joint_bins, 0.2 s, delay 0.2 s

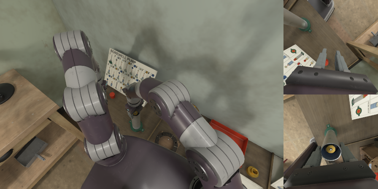R joints -58 43 25 73 0 39 166, 309 210 225, 0 0 -100, 95 -31 0, 59. L joints 43 27 30 95 -4 37 -15, 307 437 247, -14 -7 -99, -42 91 -1, 29. Torso joints 830. Base. Head 24 56. Camera 7 33 934, 51 23 -83, 41 -91 0

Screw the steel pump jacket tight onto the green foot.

128 128 128 128 128 128 122 189 128 128 128 128 128 128 128 80 128 128 128 128 128 128
